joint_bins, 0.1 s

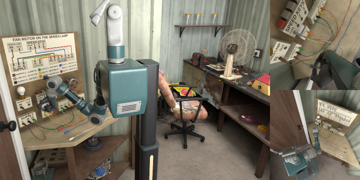R joints 5 19 29 123 12 -112 131, 441 -413 981, 78 10 -61, -48 -52 -70, 1, tips 17 34 106, 18 56 108, 6 45 63, -11 43 56, -22 42 51. Torso joints 770. Base. Camera 248 788 1520, -31 -88 -35, -94 34 0

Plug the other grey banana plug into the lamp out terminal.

139 133 127 109 124 129 130 1 128 128 128 128 128 128 128 128 128 128 128 128 128 128 128 128 128 128 128
